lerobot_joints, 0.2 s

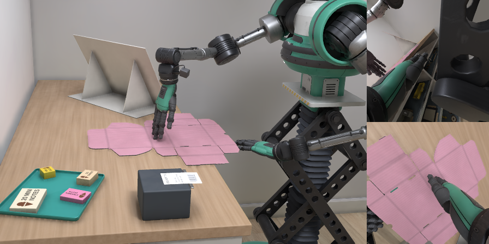R joints 64 1 -63 60 54 -101 26, 457 20 928, -62 -28 -73, 68 29 -68, 31, tips 56 104 74, 27 143 97, 3 155 101, -18 145 97, -39 121 88. L joints -45 17 -6 119 79 -42 -92, 196 69 774, 22 -38 -90, -44 78 -44, 30, tips 56 -103 75, 27 -144 97, 5 -153 102, -18 -145 97, -40 -121 88. Torso joints 334. Base. Camera 652 1472 1403, -13 -94 -31, -99 12 5
{"right_j1.pos": 63.9, "right_j2.pos": 1.5, "right_j3.pos": -63.3, "right_j4.pos": 59.9, "right_j5.pos": 54.4, "right_j6.pos": -101.0, "right_j7.pos": 26.2, "right_grip.pos": 32, "right_thumb_x.pos": 55.9, "right_thumb_y.pos": 103.5, "right_thumb_z.pos": 74.0, "right_index_x.pos": 26.8, "right_index_y.pos": 143.5, "right_index_z.pos": 97.2, "right_middle_x.pos": 3.5, "right_middle_y.pos": 154.7, "right_middle_z.pos": 100.5, "right_ring_x.pos": -18.0, "right_ring_y.pos": 145.1, "right_ring_z.pos": 97.4, "right_little_x.pos": -39.5, "right_little_y.pos": 120.7, "right_little_z.pos": 88.1, "left_j1.pos": -45.3, "left_j2.pos": 16.7, "left_j3.pos": -6.3, "left_j4.pos": 118.9, "left_j5.pos": 78.9, "left_j6.pos": -42.3, "left_j7.pos": -91.9, "left_grip.pos": 31, "left_thumb_x.pos": 55.6, "left_thumb_y.pos": -103.5, "left_thumb_z.pos": 74.9, "left_index_x.pos": 26.7, "left_index_y.pos": -143.6, "left_index_z.pos": 96.9, "left_middle_x.pos": 4.6, "left_middle_y.pos": -153.3, "left_middle_z.pos": 102.3, "left_ring_x.pos": -17.8, "left_ring_y.pos": -144.8, "left_ring_z.pos": 97.4, "left_little_x.pos": -39.6, "left_little_y.pos": -120.9, "left_little_z.pos": 87.9, "t1.pos": 334.1, "forward.pos": 0.0, "left.pos": 0.0, "turn_left.pos": 0.0}

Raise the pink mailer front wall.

{"right_j1.pos": 63.9, "right_j2.pos": 0.4, "right_j3.pos": -63.6, "right_j4.pos": 56.6, "right_j5.pos": 55.0, "right_j6.pos": -100.9, "right_j7.pos": 24.5, "right_grip.pos": 31, "right_thumb_x.pos": 56.0, "right_thumb_y.pos": 103.6, "right_thumb_z.pos": 73.9, "right_index_x.pos": 26.8, "right_index_y.pos": 143.5, "right_index_z.pos": 97.2, "right_middle_x.pos": 4.7, "right_middle_y.pos": 153.7, "right_middle_z.pos": 101.7, "right_ring_x.pos": -17.4, "right_ring_y.pos": 144.8, "right_ring_z.pos": 97.5, "right_little_x.pos": -40.0, "right_little_y.pos": 122.9, "right_little_z.pos": 85.1, "left_j1.pos": -37.2, "left_j2.pos": 15.3, "left_j3.pos": -9.7, "left_j4.pos": 115.6, "left_j5.pos": 72.9, "left_j6.pos": -42.7, "left_j7.pos": -84.7, "left_grip.pos": 31, "left_thumb_x.pos": 55.3, "left_thumb_y.pos": -103.9, "left_thumb_z.pos": 74.3, "left_index_x.pos": 26.7, "left_index_y.pos": -143.3, "left_index_z.pos": 97.1, "left_middle_x.pos": 4.4, "left_middle_y.pos": -153.3, "left_middle_z.pos": 102.3, "left_ring_x.pos": -17.9, "left_ring_y.pos": -144.9, "left_ring_z.pos": 97.3, "left_little_x.pos": -40.0, "left_little_y.pos": -122.8, "left_little_z.pos": 85.2, "t1.pos": 333.4, "forward.pos": -0.2, "left.pos": -0.1, "turn_left.pos": 0.0}
